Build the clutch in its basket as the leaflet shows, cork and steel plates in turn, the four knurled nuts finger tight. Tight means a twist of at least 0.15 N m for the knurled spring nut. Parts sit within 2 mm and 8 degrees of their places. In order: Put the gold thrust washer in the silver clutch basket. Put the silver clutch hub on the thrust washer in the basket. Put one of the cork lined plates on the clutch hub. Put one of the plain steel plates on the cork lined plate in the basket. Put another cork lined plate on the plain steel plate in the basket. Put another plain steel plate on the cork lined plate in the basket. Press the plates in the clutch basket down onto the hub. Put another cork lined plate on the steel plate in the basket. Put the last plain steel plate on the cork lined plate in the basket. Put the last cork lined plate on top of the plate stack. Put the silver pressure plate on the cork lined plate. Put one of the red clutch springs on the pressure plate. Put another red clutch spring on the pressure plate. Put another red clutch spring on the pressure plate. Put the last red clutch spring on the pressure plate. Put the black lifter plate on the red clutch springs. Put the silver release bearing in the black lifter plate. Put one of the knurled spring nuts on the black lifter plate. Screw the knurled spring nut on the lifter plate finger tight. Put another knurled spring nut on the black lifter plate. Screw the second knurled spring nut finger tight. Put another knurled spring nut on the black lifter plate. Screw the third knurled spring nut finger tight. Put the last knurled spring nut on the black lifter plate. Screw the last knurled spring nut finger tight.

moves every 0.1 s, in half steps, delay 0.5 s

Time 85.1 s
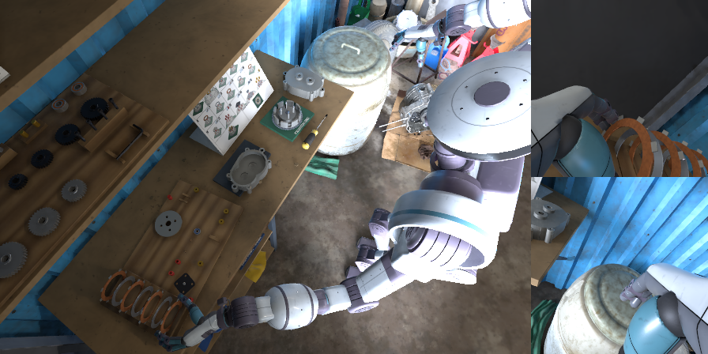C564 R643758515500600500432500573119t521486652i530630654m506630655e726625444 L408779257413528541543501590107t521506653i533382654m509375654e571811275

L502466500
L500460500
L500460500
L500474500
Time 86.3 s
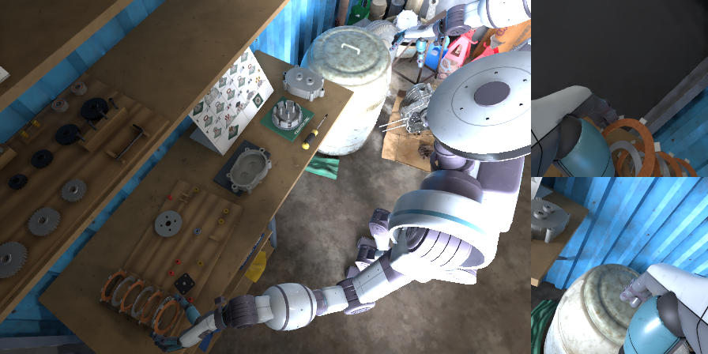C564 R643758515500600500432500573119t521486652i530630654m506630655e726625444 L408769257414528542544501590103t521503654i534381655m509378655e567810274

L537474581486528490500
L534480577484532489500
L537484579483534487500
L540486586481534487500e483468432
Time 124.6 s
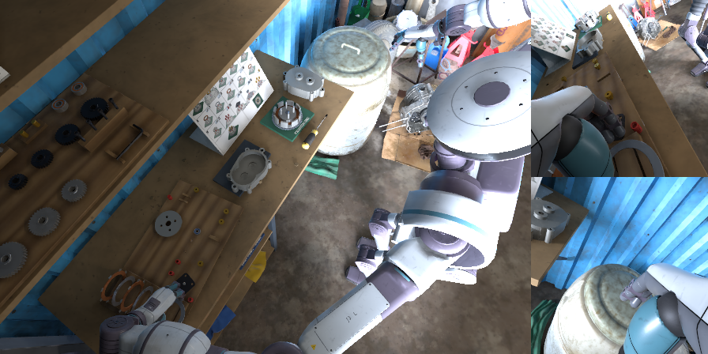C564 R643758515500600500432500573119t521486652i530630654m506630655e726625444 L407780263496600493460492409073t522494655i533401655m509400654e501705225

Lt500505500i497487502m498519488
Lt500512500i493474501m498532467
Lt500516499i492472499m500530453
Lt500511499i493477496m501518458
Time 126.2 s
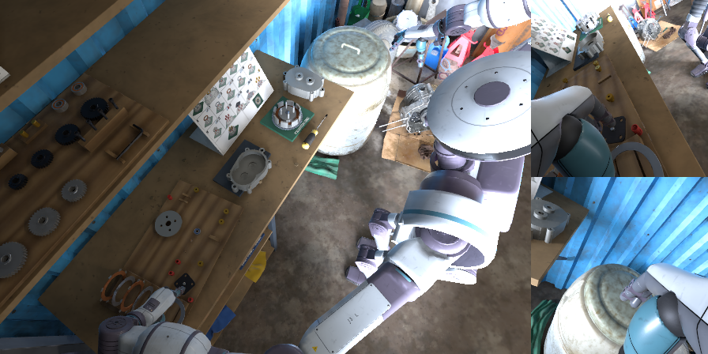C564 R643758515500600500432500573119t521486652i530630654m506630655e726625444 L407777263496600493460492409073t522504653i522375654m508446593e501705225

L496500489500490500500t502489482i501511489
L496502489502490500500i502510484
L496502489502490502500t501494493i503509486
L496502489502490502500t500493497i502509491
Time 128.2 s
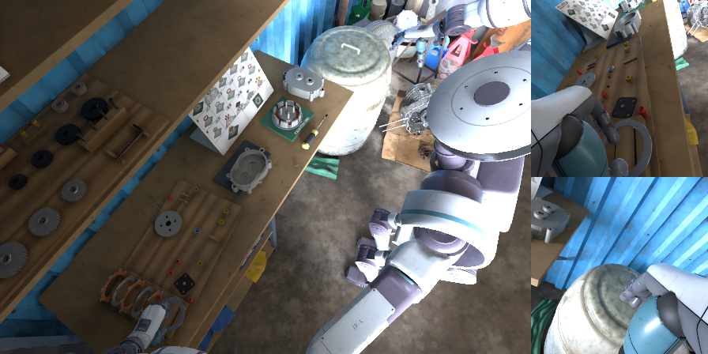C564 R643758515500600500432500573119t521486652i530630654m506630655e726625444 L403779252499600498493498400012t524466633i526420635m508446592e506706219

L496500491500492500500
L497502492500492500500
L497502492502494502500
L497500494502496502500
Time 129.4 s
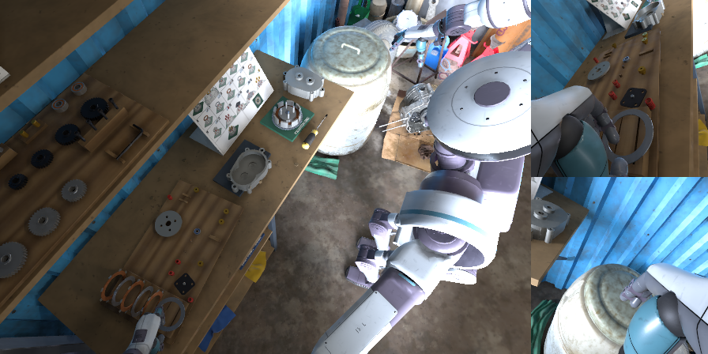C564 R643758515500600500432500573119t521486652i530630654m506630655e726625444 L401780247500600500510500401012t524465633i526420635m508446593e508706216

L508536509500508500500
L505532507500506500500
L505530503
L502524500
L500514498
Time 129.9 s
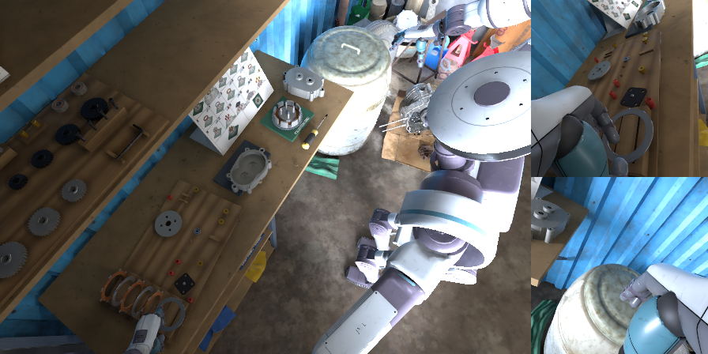C564 R643758515500600500432500573119t521486652i530630654m506630655e726625444 L401781247499600500509500400012t524465633i526420635m508446593e508707216

hold
hold
Li500499502
L502508498t500499501i500500502
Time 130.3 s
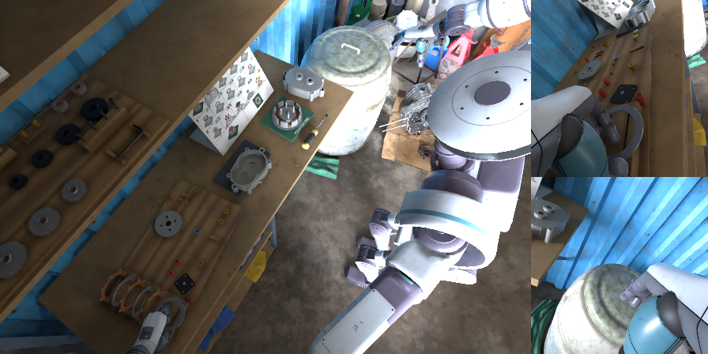C564 R643758515500600500432500573119t521486652i530630654m506630655e727626444 L403788249500600500505500400012t524465633i526420635m508446593e507708218

Lt500495500i500503501
Li500504501
Lt500496500
Li500504501
Lt500498500i500504501
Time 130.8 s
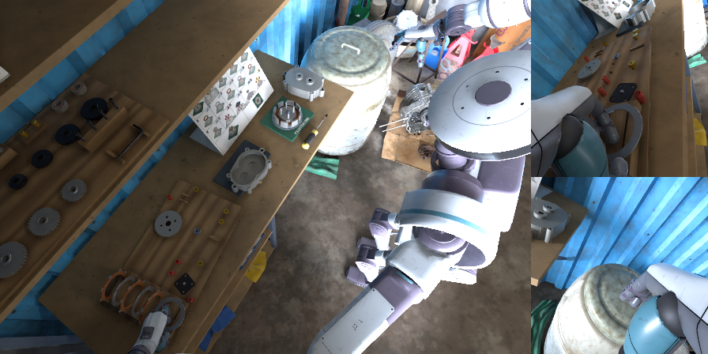C564 R643758515500600500432500573119t521486652i530630654m506630655e727626444 L402788249500600501505501400011t524465633i526420634m508446593e507709218

hold
Lt500497500i500504501
Lt500497500
Lt500497500i500503501
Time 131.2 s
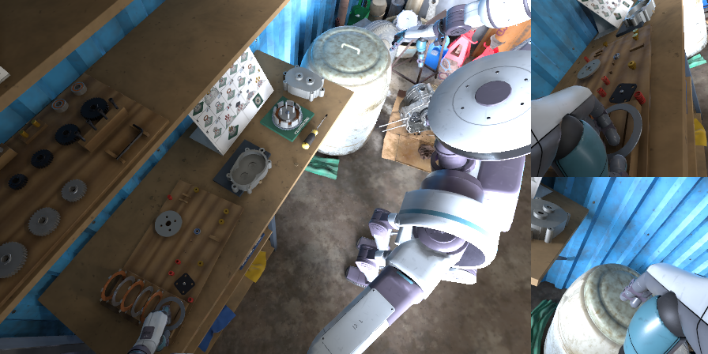C564 R643758515500600500432500573119t521486652i530630654m506630655e727626444 L403788249500600501505501400006t524461633i526423634m508446593e507709218

Lt500496500i500504501
Lt500499499i500501500m500500499
Lt501496498i501503499m500500496
Lt501494496i501505497
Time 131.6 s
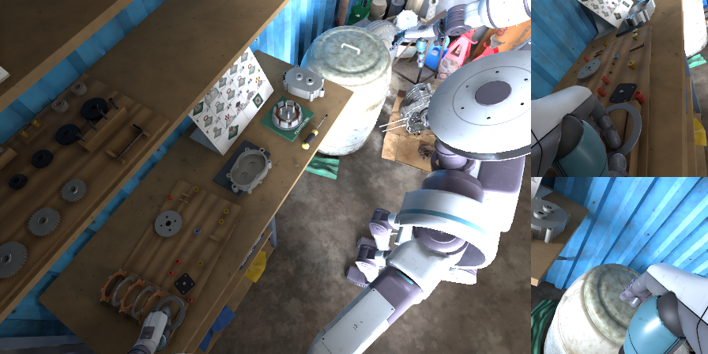C564 R643758515500600500432500573119t521486652i530630654m506630655e727626444 L403789249500600501505501400002t524459633i527427634m508446593e507709218

Lt501494497m500500496
L499502496t501493497i501506498m500500496
L499494496m500500496
L502488498m500500496
L502484500
L504482499m500500496
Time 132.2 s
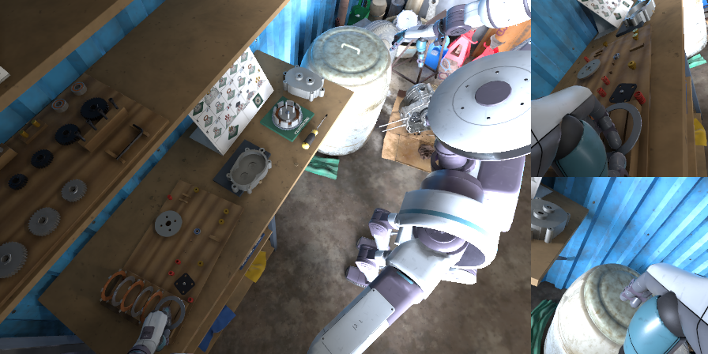C564 R643758515500600500432500573119t521486652i530630654m506630655e727626444 L403788249500600501505501400000t524457633i527429634m508446591e507709218

L504482499
L504482497i501508496m500500496
L504484497
L502490498m500499497
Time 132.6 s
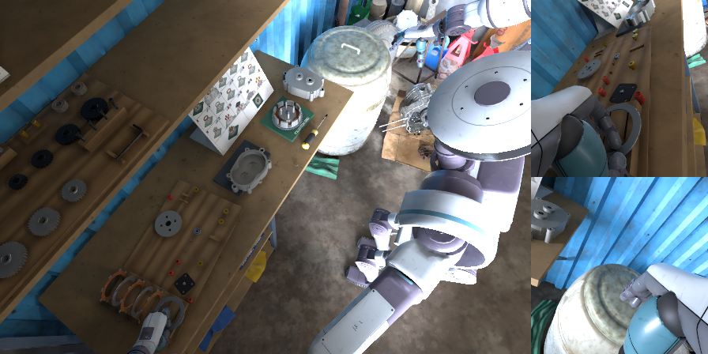C564 R643758515500600500432500573119t521486652i530630654m506630655e726625444 L403788248500600500505500400000t524457633i528429635m508445585e507708218

L502496500
Lt501495499i501504499
hold
Lt499504503i498492503m500501510
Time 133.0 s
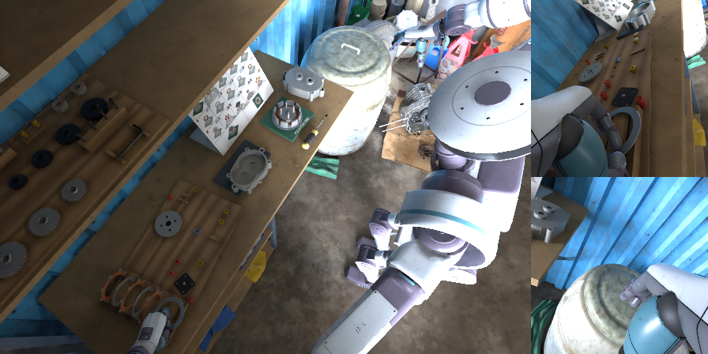C564 R643758515500600500432500573119t521486652i530630654m506630655e727625444 L403784248500600500505500400000t524456633i527428636m508445581e509707216

L506506499t499508502i498489502
L511510496t499511502i498487502m500500509
L511512496t500510500i499490500m500500503
L508512497t500506500m500500503
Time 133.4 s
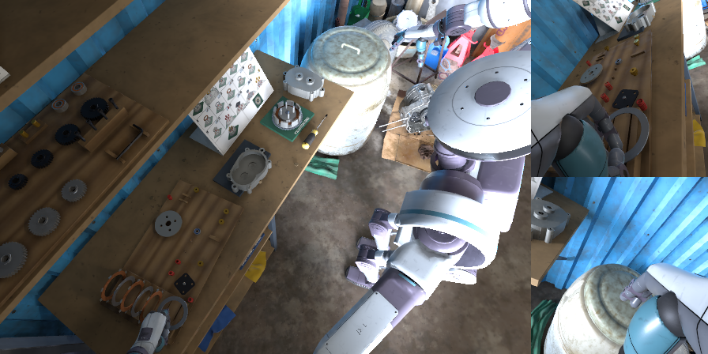C564 R643758515500600500432500573119t521486652i530630654m506630655e727625444 L404782248500600500505500400000t525452631i528435633m508444578e509707215

L504514499m500500504
L502516500
L500512502
L500510500m500500501
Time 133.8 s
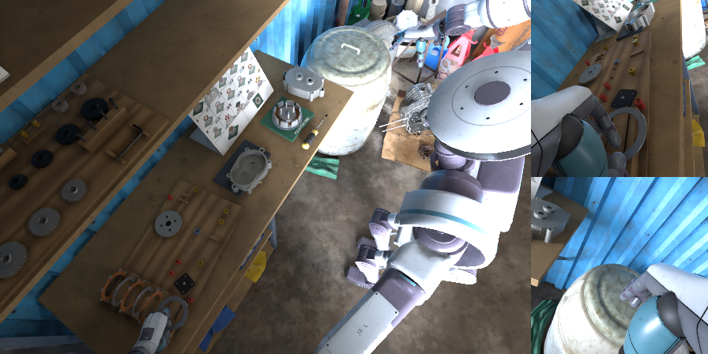C564 R643758515500600500432500573119t521486652i530630654m506630655e727625444 L405784248500600500505500400002t524458633i527425635m508446588e510707215

L500506500
L500506500
L501504496
L502502489
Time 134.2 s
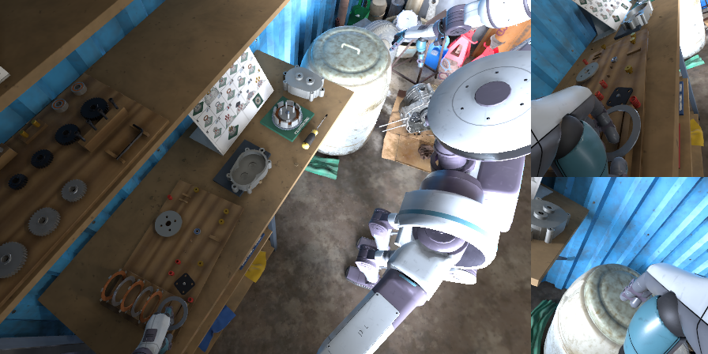C564 R643758515500600500432500573119t521486652i530630654m506630655e727625444 L406786247500600500505500400011t524464633i526419635m508446591e511707214

L503500485
L503500485
L504502487
L504500487
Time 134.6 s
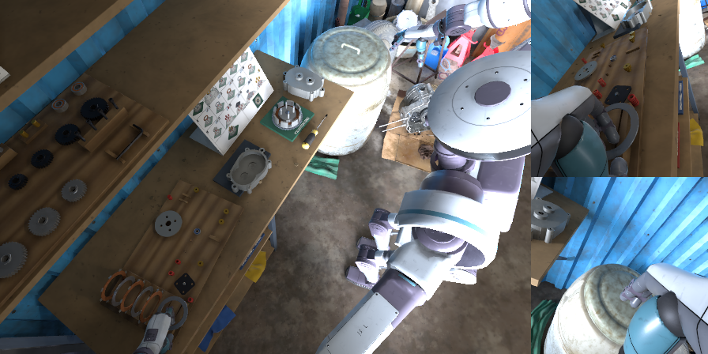C564 R643758515500600500432500573119t521486652i530630654m506630655e727625444 L406788247500600500505500400012t524464633i526419635m508446593e510708214

L502500487i500501500
L501500486
L504500487
L503500485
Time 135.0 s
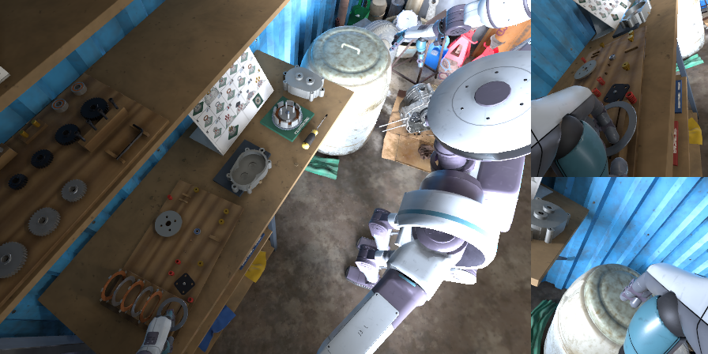C564 R643758515500600500432500573119t521486652i530630654m506630655e727625444 L407788245500600500505500400012t524464633i526419635m508446593e511708214

L503500485
L502500487
L501500492
hold
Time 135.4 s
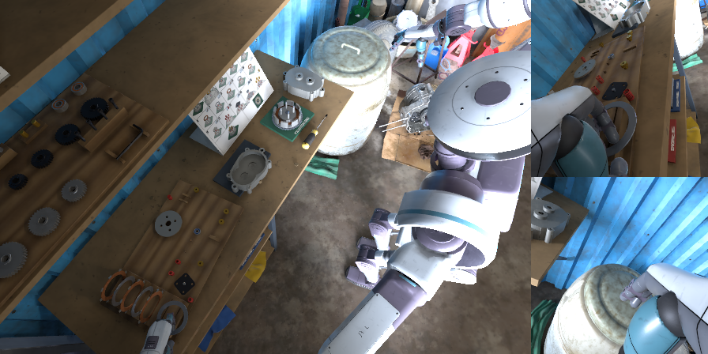C564 R643758515500600500432500573119t521486652i530630654m506630655e727626444 L407788242500600500505500400011t524464633i526419635m508446593e512708213

hold
hold
L502500498
L501500496
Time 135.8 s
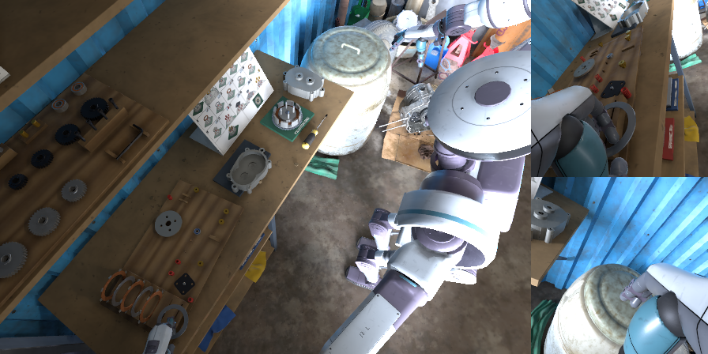C564 R643758515500600500432500573119t521486652i530630654m506630655e727626444 L408788239500600500505500400011t524464633i526419635m508446593e512708212

L501500496
L502500500
L507500507
L511500514
L515500518
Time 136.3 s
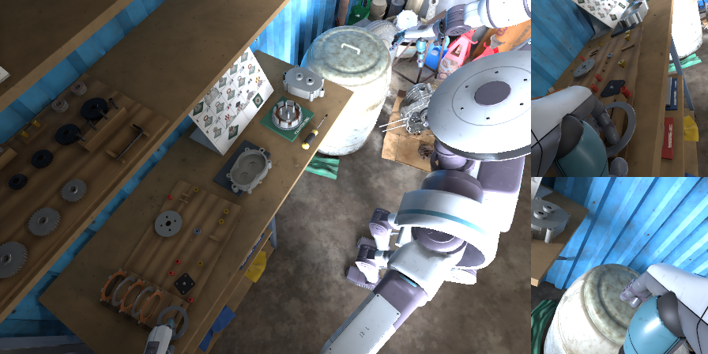C564 R643758515500600500432500573119t521486652i530630654m506630655e727626444 L408788239500600500505500400011t524464633i526419635m508446593e512708212

L517500517e512488486
L517500513
L514498510
L511500504
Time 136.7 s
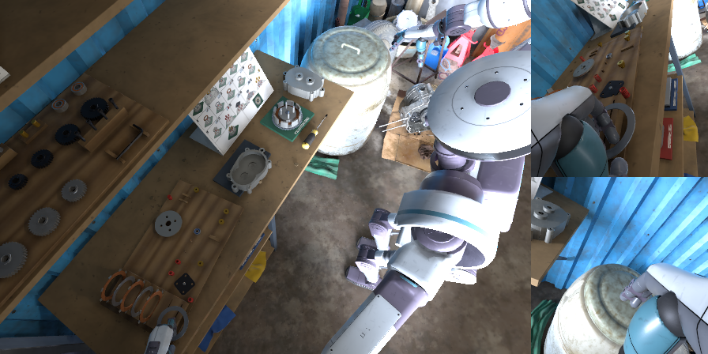C564 R643758515500600500432500573119t521486652i530630654m506630655e727626444 L409788239500600500505500400011t524464633i526419635m508446593e513708212

L508500499
L506502497
L506502497
L504500497
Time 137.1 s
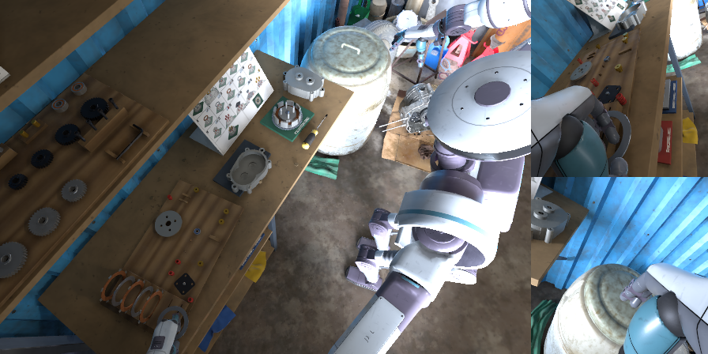C564 R643758515500600500432500573119t521486652i530630654m506630655e726625444 L412788242500600500505500400011t524464633i526419635m508446593e516706209

hold
L496496503
L491492506
L485480509
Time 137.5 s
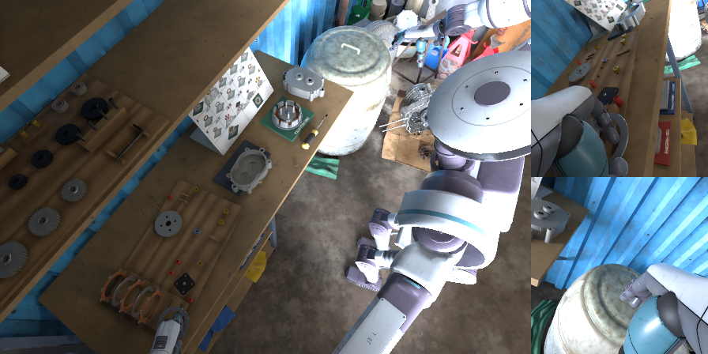C564 R643758515500600500432500573119t521486652i530630654m506630655e726625444 L414788242500600500505500400011t524464633i526419635m508446593e517705207

L483470509
L479460510
L476458511
L483472507
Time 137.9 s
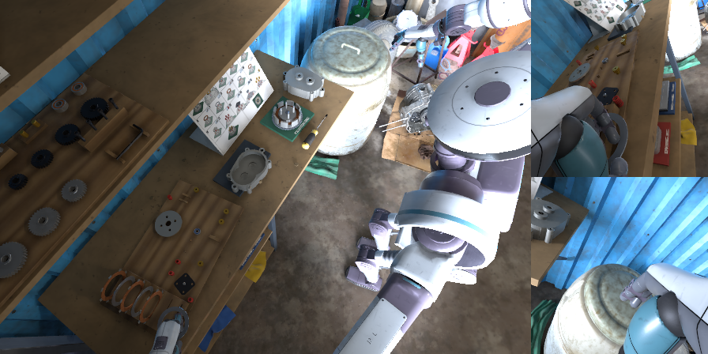C564 R643758515500600500432500573119t521486652i530630654m506630655e726625444 L414788242500600500505500400011t524464633i526419635m508446593e518705207

hold
hold
L500500500
hold
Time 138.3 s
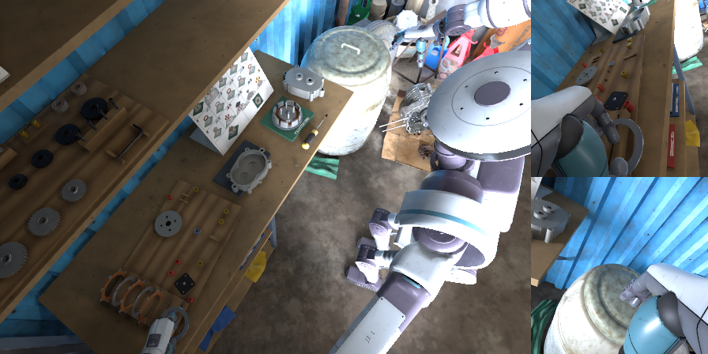C564 R643758515500600500432500573119t521486652i530630654m506630655e726625444 L410782244500600500505500400011t524464633i526419635m508446593e515705209

Lt501504505i499495507m500500505
Lt500516515i500479517m499498524
Lt499533520i502463519m498473550
Lt500538514i505461510m500434554
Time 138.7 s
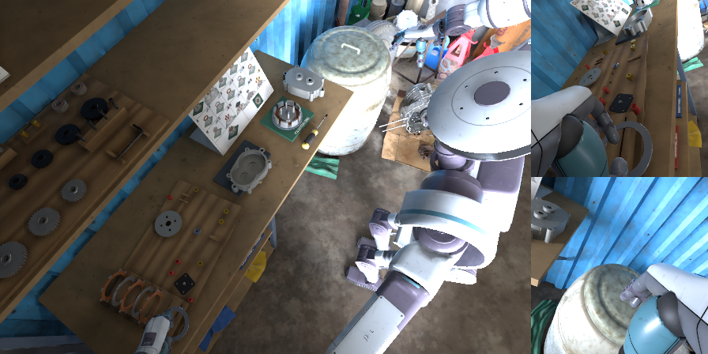C564 R643758515500600500432500573119t521486652i530630654m506630655e726625444 L408779245500600500505500400011t524464633i526419635m508446593e514705210

Lt500533504i507473501m501435535
Lt498519499i506488499m502455511
Li504495499m502478500
Lt498503499
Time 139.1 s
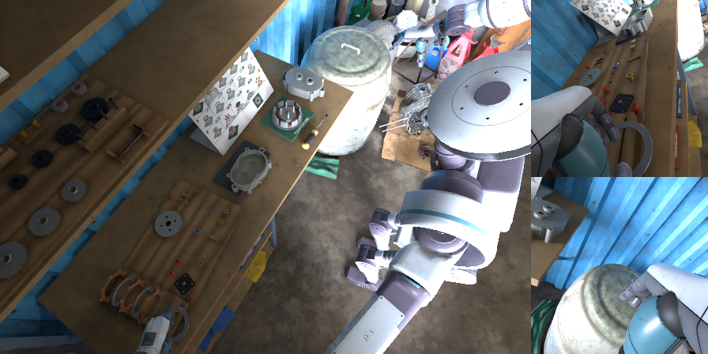C564 R643758515500600500432500573119t521486652i530630654m506630655e726625444 L408779245500600500505500400020t525469639i525412644m508446601e514705210

Lt499498501i501502501m501497500
L502500500500494500500m500501500
L502498502500488500500
L504498501500478500500
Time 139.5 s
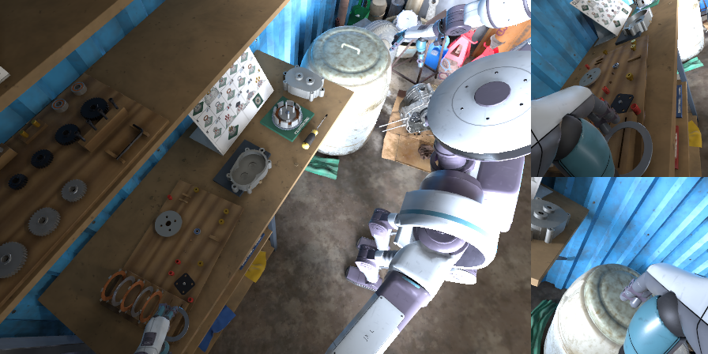C564 R643758515500600500432500573119t521486652i530630654m506630655e726625444 L408779245500600500505500400118t523513652i533370654m508378655e514705210

L505498503500470500500
L506498501500466500500
L506496501502464502500
L507496503502462502500
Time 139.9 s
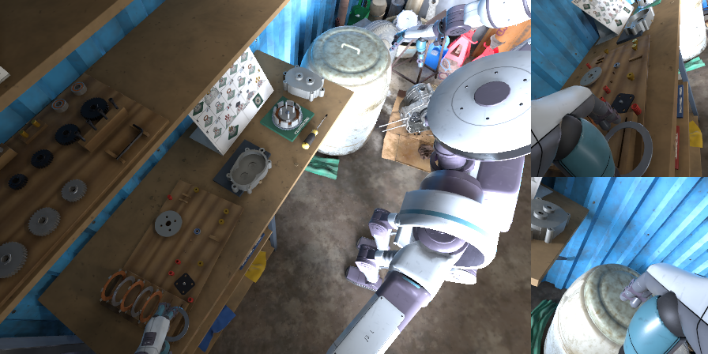C564 R643758515500600500432500573119t521486652i530630654m506630655e726625444 L408779245500600500508500400119t521512653i534373655m509372654e514705210

L505498503502462500500
L505498503500462500500
L504498501500462500500
L503498504500462502500
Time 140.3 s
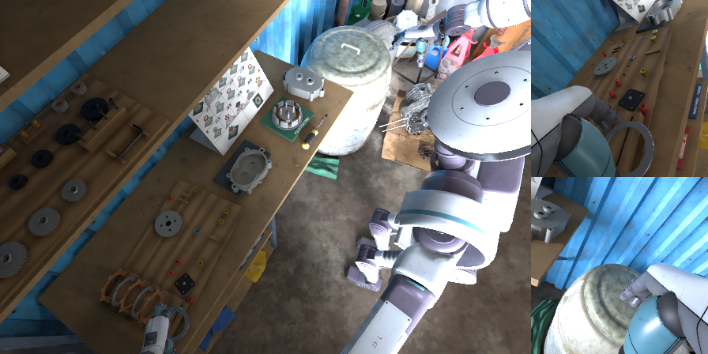C564 R643758515500600500432500573119t521486652i530630654m506630655e726625444 L409778245500600500529500404118t521511653i534373655m509372654e520703205

L503498504500462502500
L503498504500462502500
L502498502500462500500
L501500504500464500500
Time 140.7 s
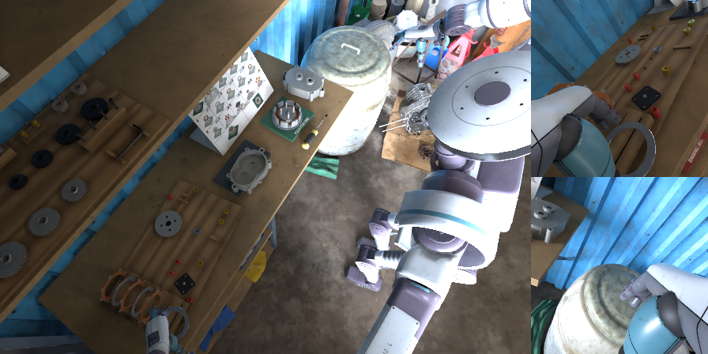C564 R643758515500600500432500573119t521486652i530630654m506630655e726625444 L410778246501600500554500416118t521511653i534373655m509372654e527701199

L501500504500464502500
L501500504500462502500
L501498504500462500500
L501498506500462500500
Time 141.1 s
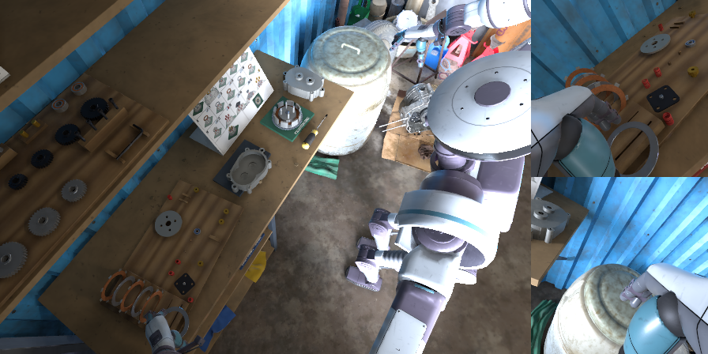C564 R643758515500600500432500573119t521486652i530630654m506630655e726625444 L411777246500600500575500434118t521511653i534373655m509372654e533699195

L499498504498462500500
L499500504498462500500
L499500504500462500500
L499500504500462500500
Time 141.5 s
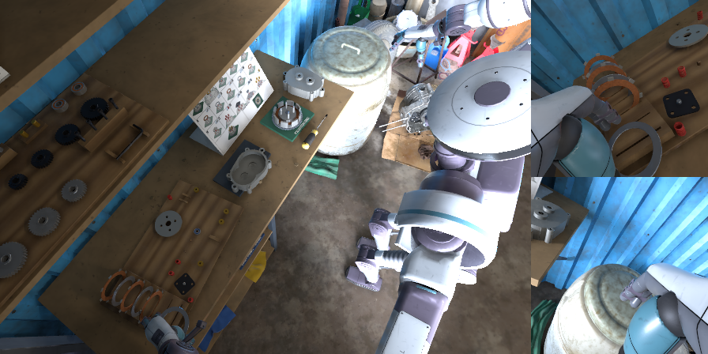C564 R643758515500600500432500573119t521486652i530630654m506630655e726625444 L411777247500600501588500453118t521511653i534373655m509372654e536697193

L497500505500462500500
L495500507498462500500
L495500505498462500500
L495500505498462500500
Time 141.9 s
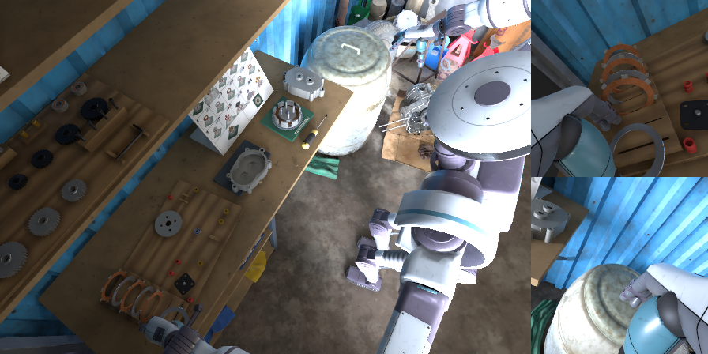C564 R643758515500600500432500573119t521486652i530630654m506630655e726625444 L411777248500600501598500482118t521511653i534373655m509372654e537697192

L497500505500462500500
L495500507500462500500
L495500505498462500500e471506518
L493502505498464500500
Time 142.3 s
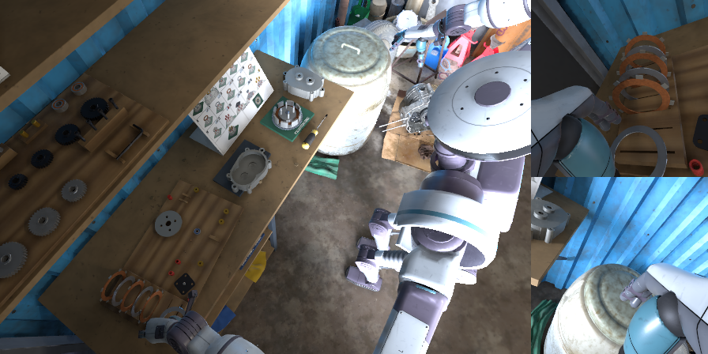C564 R643758515500600500432500573119t521486652i530630654m506630655e726625444 L410777249500600501600500510118t521511653i534373655m509372654e535698194

L493500505500464500500
L495502505500462498500
L493500505498464498500
L495502507498470498500
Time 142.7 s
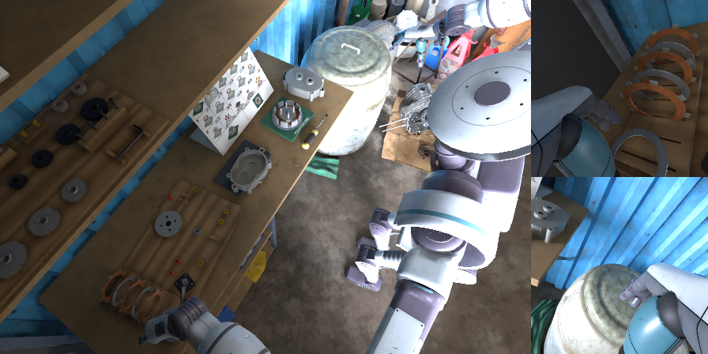C564 R643758515500600500432500573119t521486652i530630654m506630655e726625444 L409777250499600501593500537118t521511653i534373655m509372654e531699196

L495502505498478498500e477500518
L498500502500486498500
hold
hold
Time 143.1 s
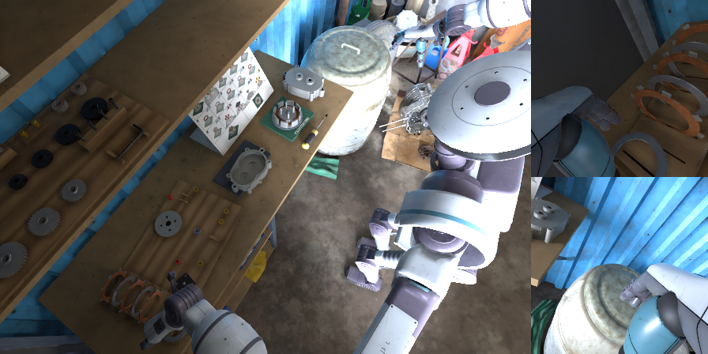C564 R643758515500600500432500573119t521486652i530630654m506630655e726625444 L408777251499600501580500560118t521511653i534373654m509372654e525701200

hold
L500514500
L500526498
L500530498
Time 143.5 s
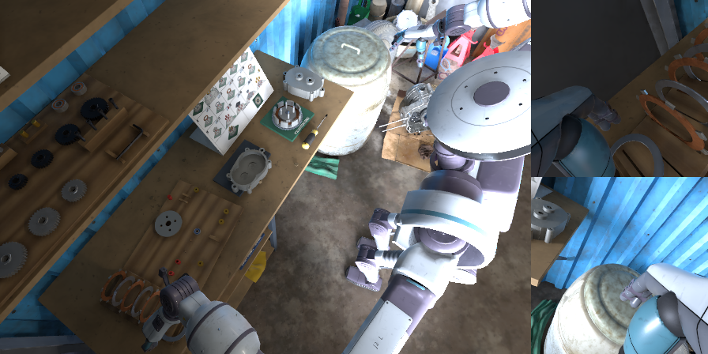C564 R643758515500600500432500573119t521486652i530630654m506630655e726625444 L407777252500600501570500571118t521511653i534373654m509372654e520702204

L500526498
L500524500
L500524500
L502522500
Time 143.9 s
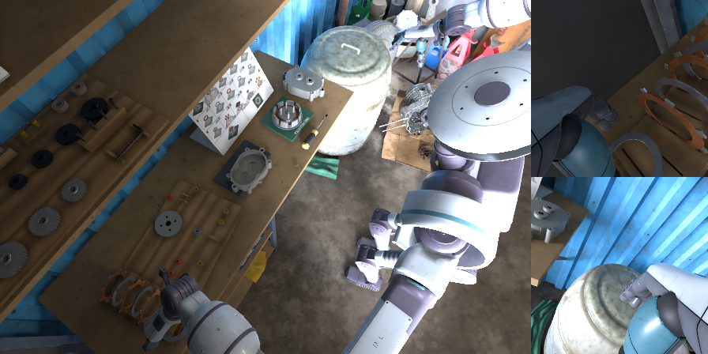C564 R643758515500600500432500573119t521486652i530630654m506630655e726625444 L407779252500600500571500571118t521511653i534373655m509372654e520702204

L502522500
L500514500
hold
hold
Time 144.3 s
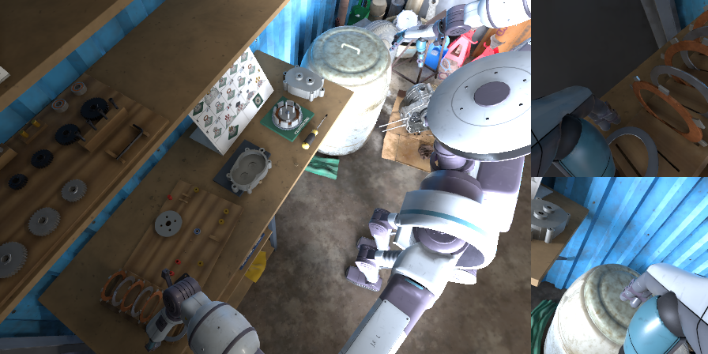C564 R643758515500600500432500573119t521486652i530630654m506630655e726625444 L407784252500600500571500571118t521511653i534373654m509372654e519703205

hold
Lt500495501i500503500m500504500
Lt500493501i500505500m500505500
Lm500505500
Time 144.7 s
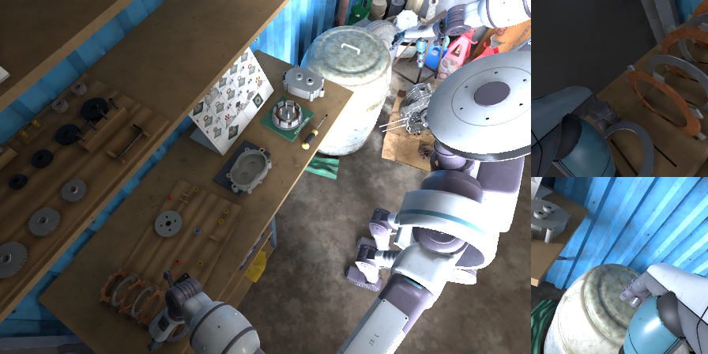C564 R643758515500600500432500573119t521486652i530630654m506630655e726625444 L407788251500600500571500571118t521511653i534373654m509372654e519704206

Lt500496500i500504500m500505500
Lt500496500i500505500m500505500
Li500505500m500505500
Lt501501500i500499500m500505500
Lt501501500i500498500m500505500
Lm500505500
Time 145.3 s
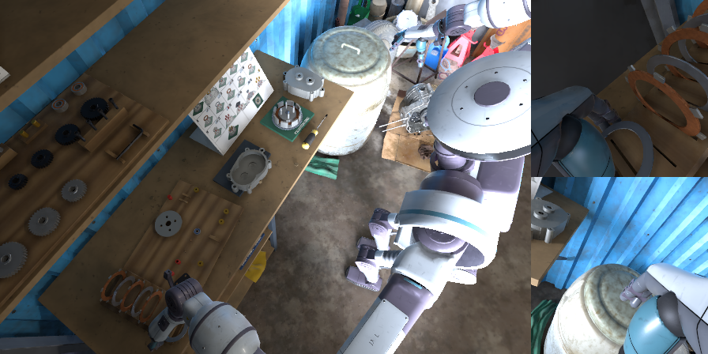C564 R643758515500600500432500573119t521486652i530630654m506630655e726625444 L407788252500600500571500571108t521505654i534378655m509377654e519704206

Lt501498500i500502500m500501500
Lt500493501i500504500m500501500
Lt500488502i499505501m500503500
L500496500i499504501m500504500
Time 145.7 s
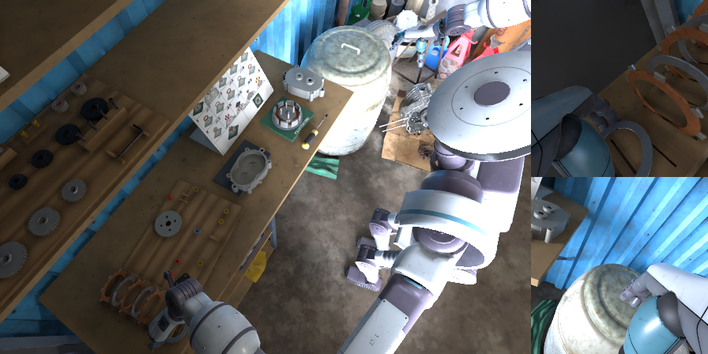C564 R643758515500600500432500573119t521486652i530630654m506630655e726625444 L407788251500600500571500571101t521504653i534381655m509383654e519704206

L500490500t501489501i499506501m500506500
L500480500
L500470500i500507501
L500462498m500502500
L500458498
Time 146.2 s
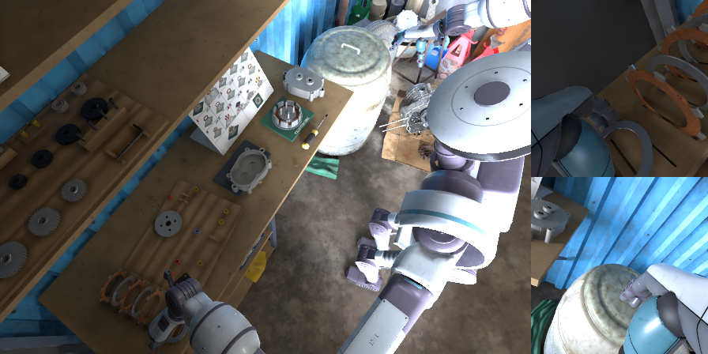C564 R643758515500600500432500573119t521486652i530630654m506630655e726625444 L407788252500600500571500571099t520503653i534382655m509385654e519704206

L500466500
hold
hold
hold
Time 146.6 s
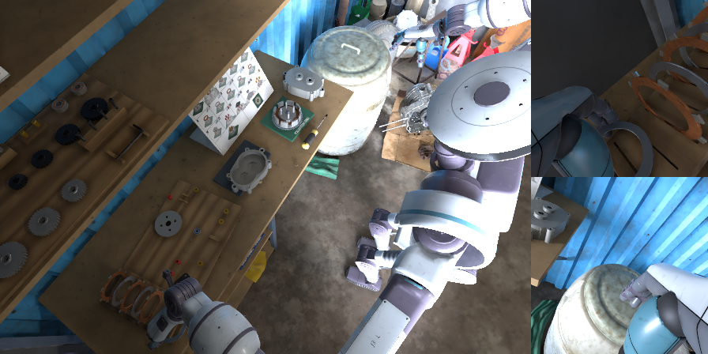C564 R643758515500600500432500573119t521486652i530630654m506630655e726625444 L407784252500600501571500571094t520500654i534381655m509389654e520703205

hold
L502476502500502500500
L506452509500506502500
L516436534500510502500
